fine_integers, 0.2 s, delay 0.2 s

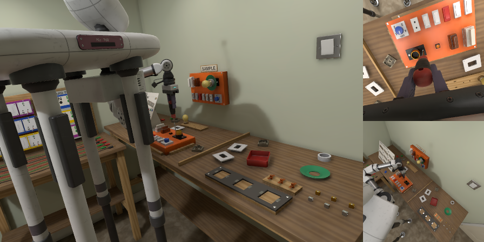R 596 53 226, 0 0 -100, 45 89 0, 31. Base. Camera -395 -673 465, 80 54 -26, 53 -84 -13
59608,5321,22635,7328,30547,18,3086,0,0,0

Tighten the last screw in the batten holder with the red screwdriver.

59491,5190,22330,20564,23698,54,2122,-6,6,-1
